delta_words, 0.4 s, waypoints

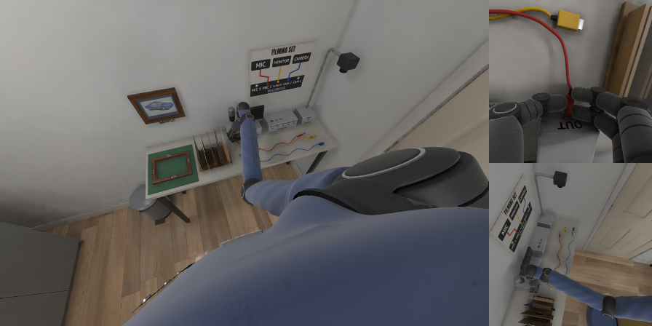R -61 894 784, -20 98 -9, -90 -22 -37, 5, tips 0 -16 160, 15 10 160, -15 12 161. Base. Camera 932, 0 84 55, 100 0 0

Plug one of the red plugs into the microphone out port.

R left 2 down 1 away 6 tipaway 0 close 5t500505498i500497499m500495498 B500500500
